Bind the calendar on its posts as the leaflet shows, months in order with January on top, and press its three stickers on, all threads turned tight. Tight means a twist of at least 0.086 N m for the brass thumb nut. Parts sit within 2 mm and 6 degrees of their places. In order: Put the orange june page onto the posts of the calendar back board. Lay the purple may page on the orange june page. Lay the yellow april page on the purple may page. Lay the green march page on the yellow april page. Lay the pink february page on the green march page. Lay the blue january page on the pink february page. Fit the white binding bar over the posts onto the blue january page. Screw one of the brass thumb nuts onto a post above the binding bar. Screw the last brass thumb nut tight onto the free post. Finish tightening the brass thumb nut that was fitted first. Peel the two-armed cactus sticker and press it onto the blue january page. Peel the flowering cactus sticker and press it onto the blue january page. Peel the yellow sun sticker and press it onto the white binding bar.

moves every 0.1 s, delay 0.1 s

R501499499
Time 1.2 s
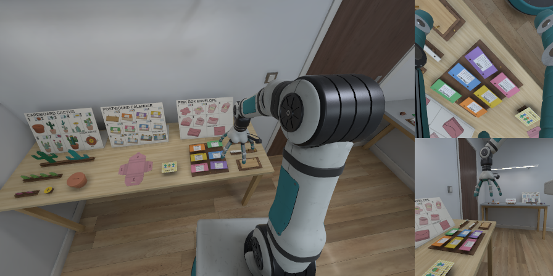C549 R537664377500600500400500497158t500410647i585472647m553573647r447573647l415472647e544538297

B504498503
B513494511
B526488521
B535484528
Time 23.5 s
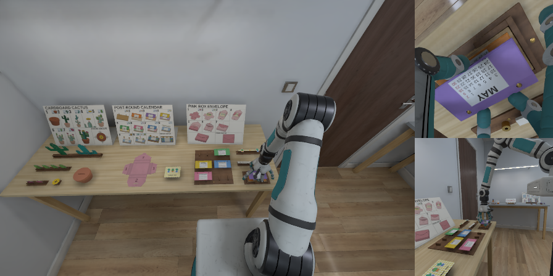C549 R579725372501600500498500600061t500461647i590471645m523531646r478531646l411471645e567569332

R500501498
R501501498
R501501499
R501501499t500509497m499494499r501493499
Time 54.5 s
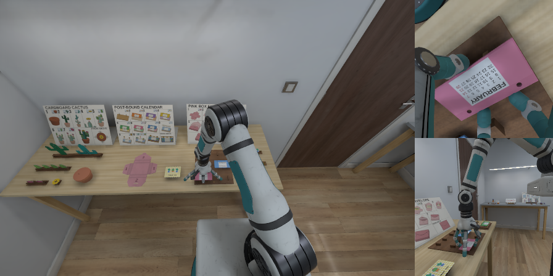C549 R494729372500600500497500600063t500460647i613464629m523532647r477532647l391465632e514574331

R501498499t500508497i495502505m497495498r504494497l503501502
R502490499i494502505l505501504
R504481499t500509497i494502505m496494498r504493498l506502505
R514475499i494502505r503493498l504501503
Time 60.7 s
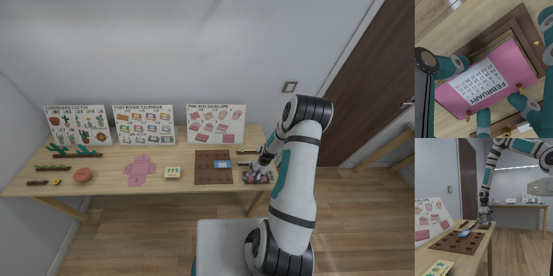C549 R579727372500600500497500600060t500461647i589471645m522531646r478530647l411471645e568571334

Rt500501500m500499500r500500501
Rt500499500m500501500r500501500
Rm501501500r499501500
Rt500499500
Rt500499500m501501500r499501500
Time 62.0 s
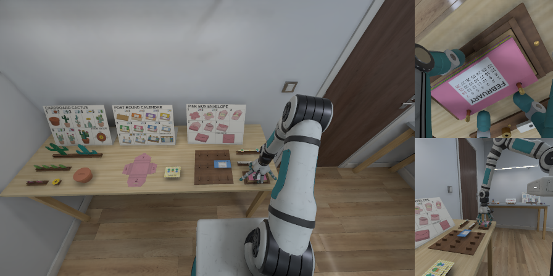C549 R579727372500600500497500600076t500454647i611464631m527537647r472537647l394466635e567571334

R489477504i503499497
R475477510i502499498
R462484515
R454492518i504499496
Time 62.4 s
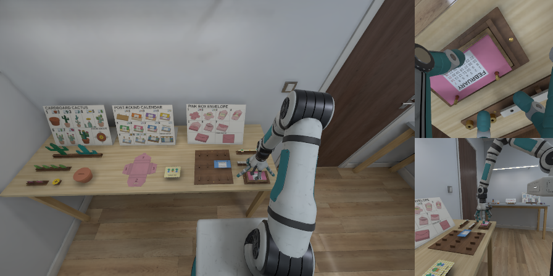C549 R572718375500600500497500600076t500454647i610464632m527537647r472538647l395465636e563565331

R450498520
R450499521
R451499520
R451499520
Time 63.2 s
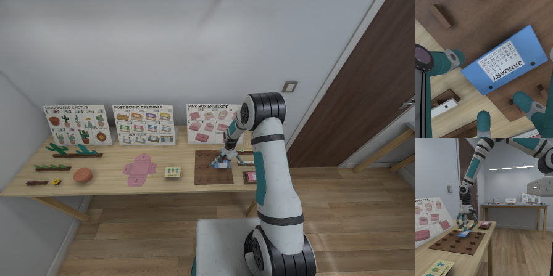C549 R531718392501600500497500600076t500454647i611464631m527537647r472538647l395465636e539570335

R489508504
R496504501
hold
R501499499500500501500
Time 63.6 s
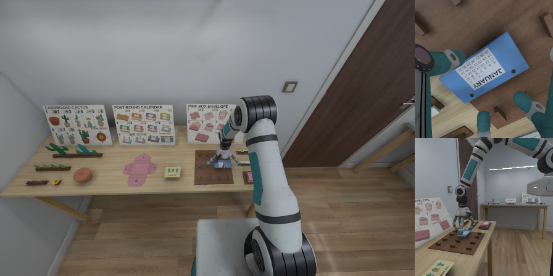C549 R526721394500600500497500600076t500454647i611464631m527537647r472538647l395465636e535574337

hold
hold
R501508499
R501516499
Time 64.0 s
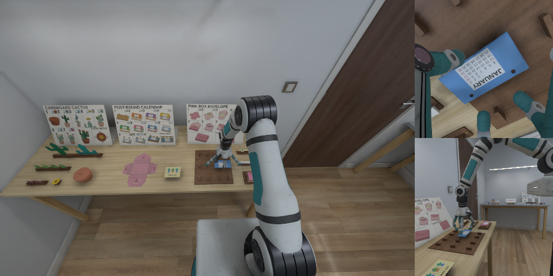C549 R526721394500600500497500600076t500454647i611464631m527537647r472538647l395465636e535574337

R500518499
R500514500
R500508499
R501502499
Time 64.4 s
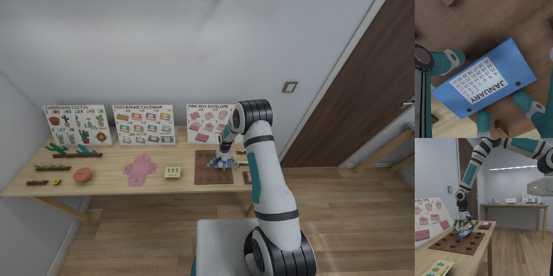C549 R526729394500600500497500600076t500454647i611464631m527537647r472538647l395465636e535579340

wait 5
R502499499
hold
hold
hold
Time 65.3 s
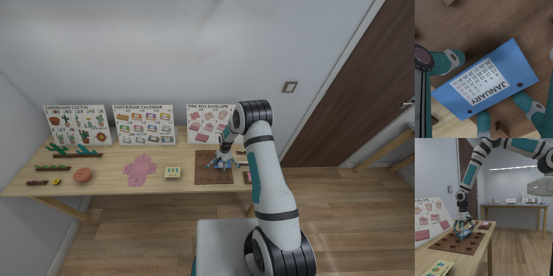C549 R526729394500600500497500600076t500454647i611464631m527537647r472538647l395465636e535579341

Rt500504500i502499498m498497500r503496500l492498493
Rt500506500m497495500r504495500
hold
Rt500506500m497496500r504495500
Rt500502499m498498499r502498499l498499498
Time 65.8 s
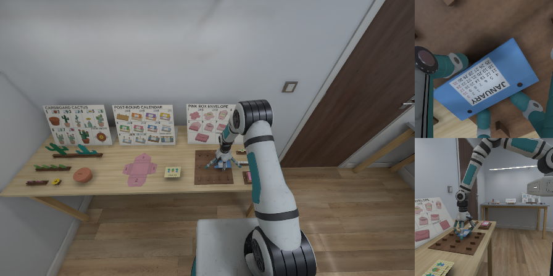C549 R526729394500600500497500600066t500459647i611464631m524533647r476533647l389464631e535579341

Rt500506498i500500499m497496498r504495498l500500499
Rt500508497i497501503m495494497r505493497l504501503
Ri494502505m496494499r504494498l506502505
R501494499t500508498i494502505m497495499l506502505
R500486499i494502505m498495499r502495499l504501503
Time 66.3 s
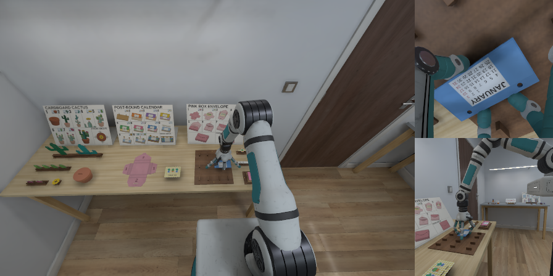C549 R526729394500600500497500600060t500461646i607465634m522531646r478531646l395466636e535579341

R506479497i494502504
R516475492i496501503l501500501
R529479488
R540488483500501500500
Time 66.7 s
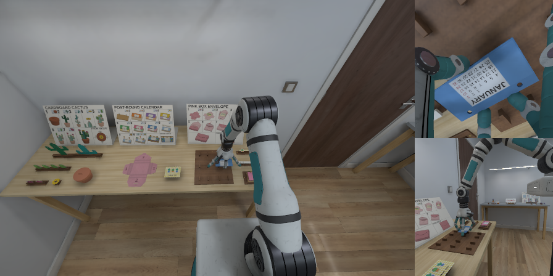C549 R529721393500600500497500600061t500461646i599468641m522531646r478531646l401468640e537573337

R546495480
R547498480m499494498r502494498
R547499480
R547499479500500499500
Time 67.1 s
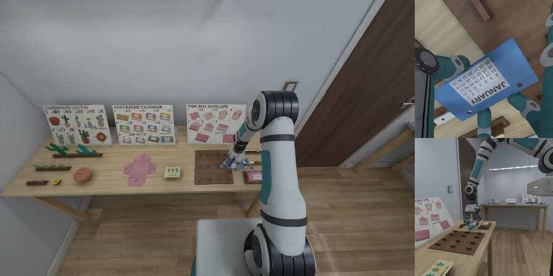C549 R547718385499600500497500600061t500461646i600468640m522531646r478531646l400467640e547567334

R547499480
R547499480r501494499l501500501
R543501481
R537503483
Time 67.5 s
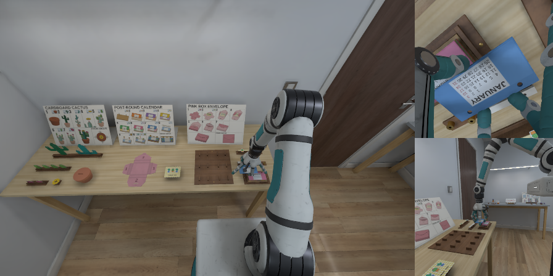C549 R567718377500600500497500600060t500461646i600468640m523531646r478531646l400467640e559565331

R527506487
R515509493
R507509497
hold
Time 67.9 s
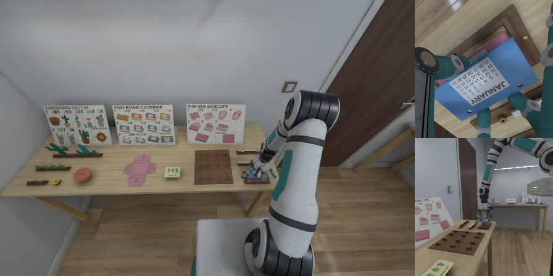C549 R578721372500600500497500600061t500461646i600468640m523531646r478531646l402468641e566566330

hold
hold
hold
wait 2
R499500499
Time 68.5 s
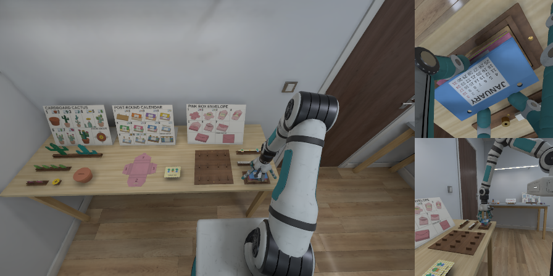C549 R579722372500600500497500600061t500461646i600468640m523531646r478531646l402468641e567567331

hold
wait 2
R501500500m499495499r501493498
hold
R501501499
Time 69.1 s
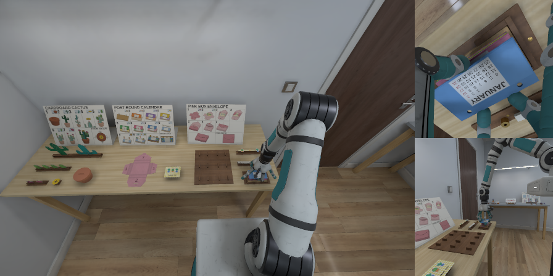C549 R579722372500600500497500600061t500461646i600468640m523531646r478531646l402468641e567567331

R500502499
R500503499
R500502500
hold
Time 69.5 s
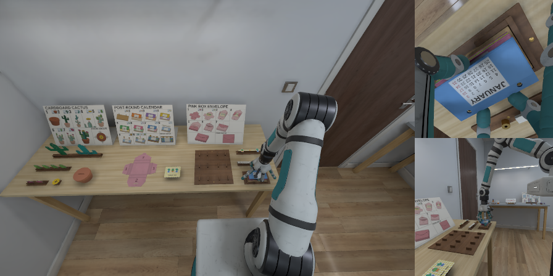C549 R579724372500600500497500600061t500461646i600468640m523531646r477530646l402468641e567568332

hold
hold
R501500499
Rm500494499
R501501499
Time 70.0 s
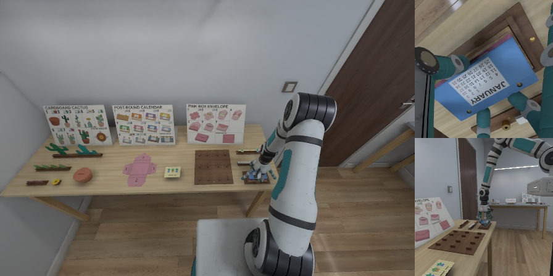C549 R579724372500600500497500600061t500461646i600468640m523531646r477530646l402468641e567568332

R500501500
R500501500
R499501499
R500501498
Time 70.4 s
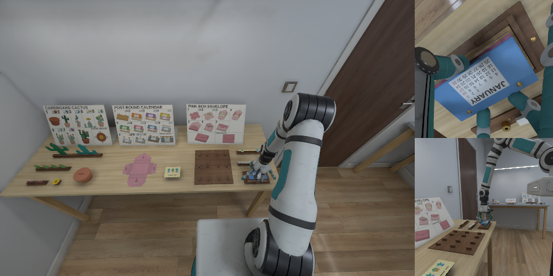C549 R579725372500600500497500600061t500461647i600468640m523530646r478530646l402468641e567569332

R500501498
R501501498
R501501499
R501502500
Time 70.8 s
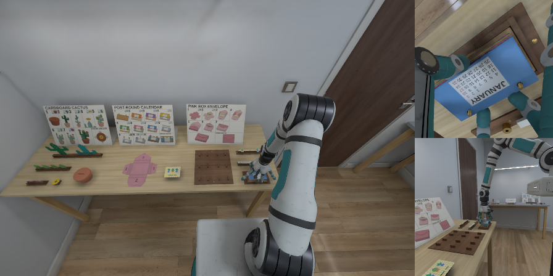C549 R579726372500600500497500600061t500461647i600468640m523530646r478530646l402468641e567569333

R500503499
R499502499
hold
R500500499r500494499
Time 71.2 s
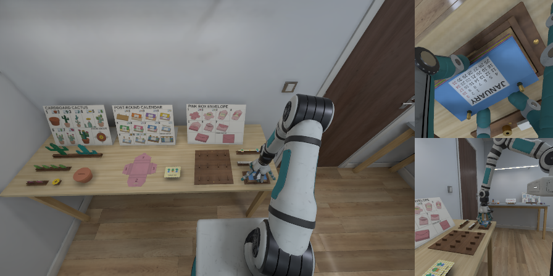C549 R579727372500600500497500600061t500461647i600468640m523530646r478530646l402468641e567570333

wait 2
Rt500504499m500497500r500497500
Rt500499500m500499500r501500500l499500500
Rm500501500r500501500
Rm501501500
Rt500499500r499501500
Rm501501500r499501500l501500501
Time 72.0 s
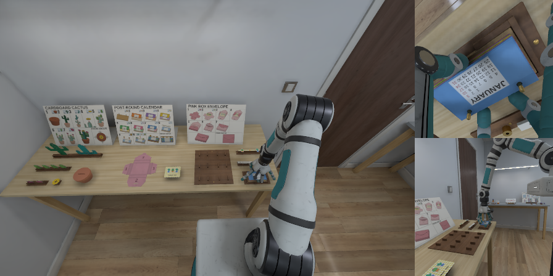C549 R579727372500600500497500600063t500459647i600468640m523531646r477532647l402468641e567571333

Rt500497500m502502500r498502500
Rt500498500l501500501
Rt500499500i504499497r498502500l495499497
Ri508497493m501501500l493498495
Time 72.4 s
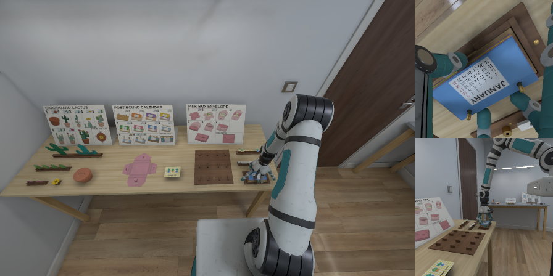C549 R579727372500600500497500600068t500457647i600468640m525533647r476533647l402468641e567571333

R500494500m500501500l489497491
R499485501i506498495m500501500
R495480508500501500500i505498496m500501500l495498496
R489481519i510497491l495498496
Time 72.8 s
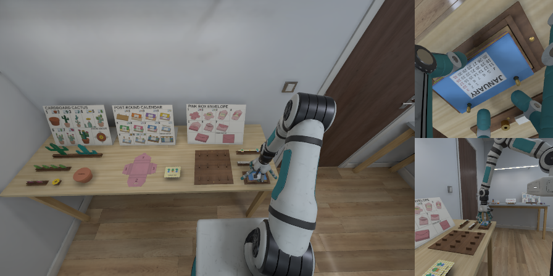C549 R579723373500600500498500600070t500457647i603466637m525534647r475534647l396466637e567569332

R484487531500502500500i509497492
R480494538l496499496
R479499538500502500500i504499496l496499496
R481501534i504499497
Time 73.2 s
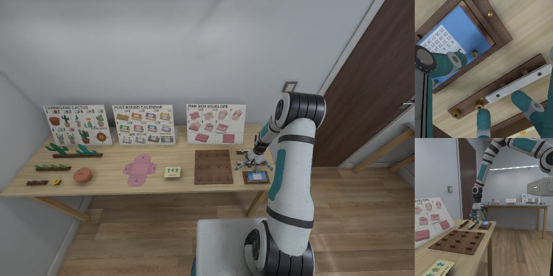C549 R571719387501600500500500600070t500457647i610464631m526535647r475534647l392465633e561568333

R486504526
R491508516501500501500
R496509508i501500499
hold
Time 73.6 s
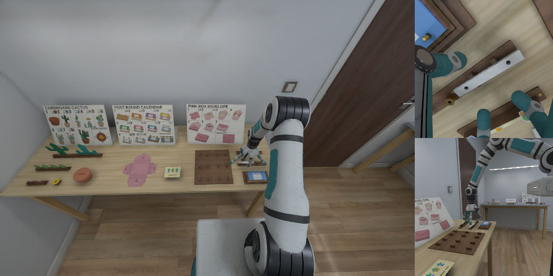C549 R566722396500600500501500600070t500457647i613463629m526535647r475534647l392465634e558575338

hold
hold
hold
R500507500500501500500t500504500m498497500r503497500l495498495
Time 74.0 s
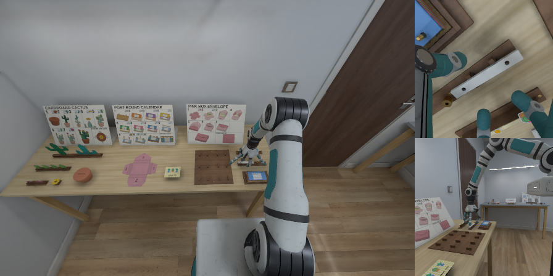C549 R566722397500600500501500600070t500457647i613463629m526535647r475534647l392465634e557576339

R500514500t500507500m496495500r505494500
R500516499t500510500m494492500r506492500
R500513499t500511500m493491500r507491500
R500507499t500512500m493490500r507490500
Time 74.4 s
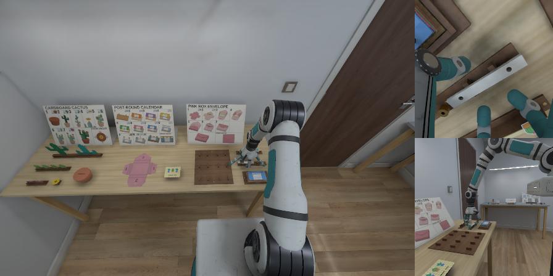C549 R566728397500600500502500600055t500465647i613464629m522529647r479529647l391464633e558580341

Rt500512500m493490500r507490500
R501499499t500504499m498497499r502496499
Rt500515493i496501503m492489494r508488494l498500499
Rt500502500i500499500m498498500r502498500l496499496
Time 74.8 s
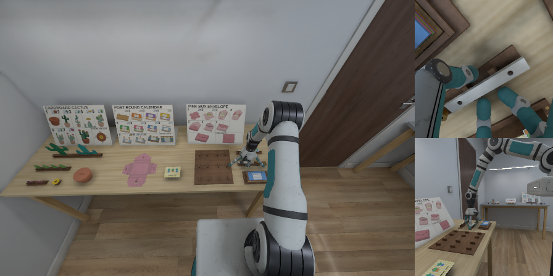C549 R566729397500600500502500600033t500476646i613464629m515520646r486520647l391464633e558581341

Rt500502501i501500499m498498501r502498501
Rm500500503l497499497
Rt500503501m497496501r502497501
Rt500508500m495493500r503496500
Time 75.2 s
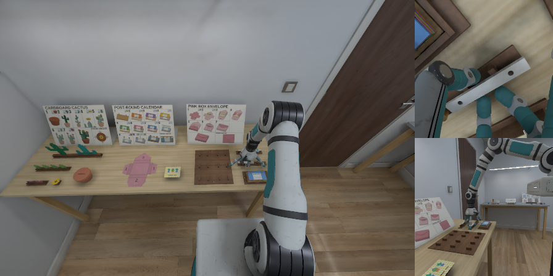C549 R566729397500600500502500600025t500480646i611464631m513517647r488517647l387463629e558581341

Rt500504500m497496500r503495500
Rt500505500m497495499r503495499
Rt500501499m499499499r500498499
Rt500505498i502499498m497496498r501497498l502501502
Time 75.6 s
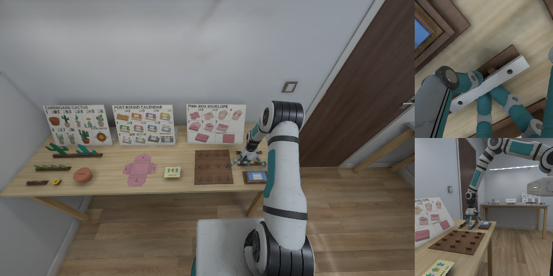C549 R566729397500600500502500600015t500485647i609465632m509513647r491513647l387463629e558581341

Rt500508495i499500500m496494496r503495496l506502505
Ri496501503
R500492500t500506497i494502504m498495498r502496498l506502505
R501484499l506502505
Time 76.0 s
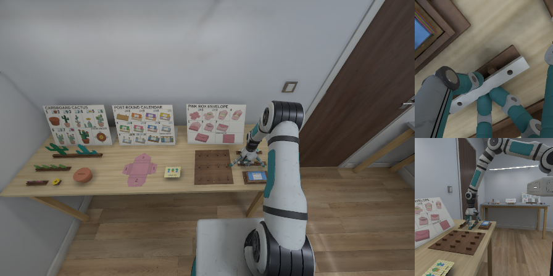C549 R566729397500600500502500600013t500486646i604466637m508512646r492513646l392465633e558581341

R505476493500499500500r501497499l506502505
R510473484i502499498l506502504
R517478473500498500500m499495497l506502504
R523489463l506502504
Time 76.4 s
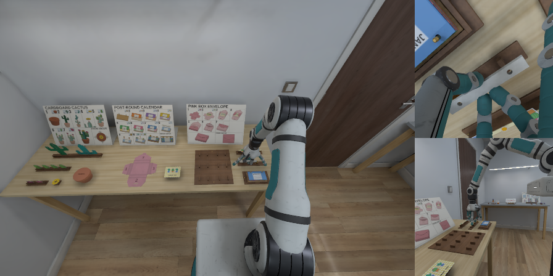C549 R569719393500600500501500600014t500485646i598468641m508512647r492513646l399467638e559573337

R524498462500498500500r501496498l507502504
R520503467500498500500
R514507477
R507510488
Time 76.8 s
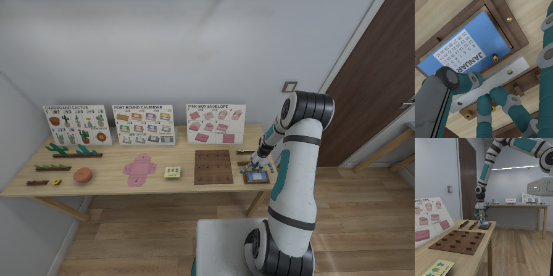C549 R578719379500600501498499600014t500485646i598468641m509512646r492513646l406469642e564567331

R503508495
hold
hold
hold
hold
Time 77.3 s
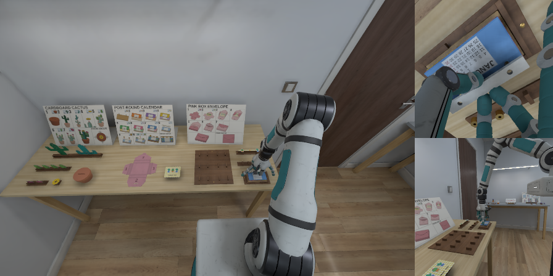C549 R579722377500600500498500600014t500485646i598468641m509512646r492513646l406469643e566568332

R500500498499501500500
hold
Rm500495498r500496499
R500500499
R500501499
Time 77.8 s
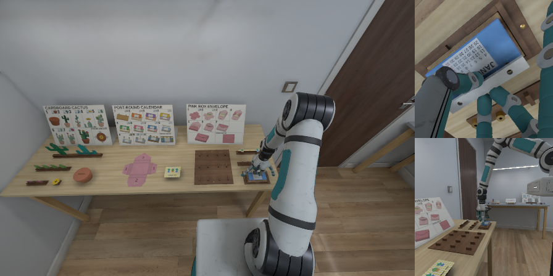C549 R579722376500600499499501600014t500485646i598468641m509512646r492513646l406469643e566568332

R500502500
R500502500
R500502499
R500500499501500500500
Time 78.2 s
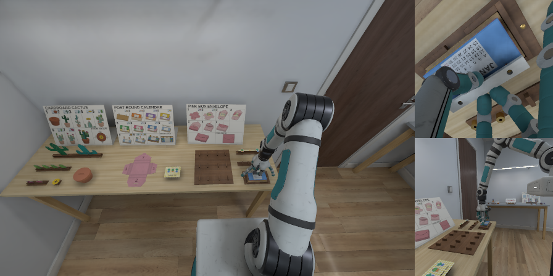C549 R579723376500600499499501600014t500485647i598468641m509512646r491513647l406469643e566569333

hold
hold
R500498499
R500496499
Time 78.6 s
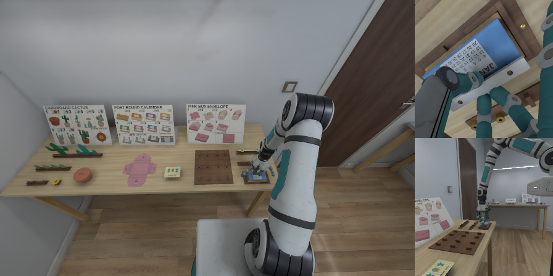C549 R579723377500600500499500600014t500485647i598468641m509512646r491513647l406469643e566569333

R500495499
R501496499
R501497499
hold
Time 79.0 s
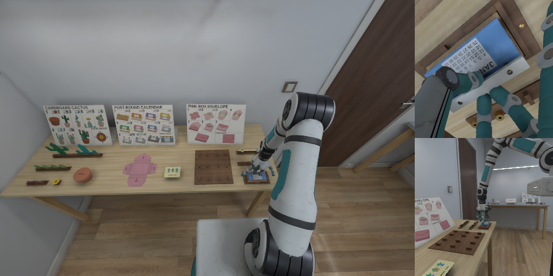C549 R579722376500600500499500600014t500485647i598468641m509512646r491513647l406469643e566568332

hold
hold
R500500499
R500501499500501500500t500507496
R500501499
